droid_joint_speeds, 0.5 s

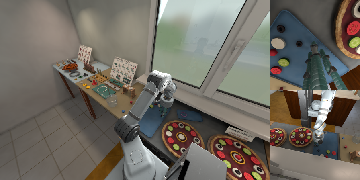R joints 27 67 43 94 -14 52 -17, 164 -475 42, -1 1 -100, -100 2 1, 31. Torso joints 736. Base. Camera -4 103 762, 51 -59 -63, -76 -65 0

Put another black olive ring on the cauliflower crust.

[-0.01, 0.00, 0.04, 0.00, 0.01, -0.04, 0.02, 0.76, 0.000, 0.000, 0.000, 0.000]
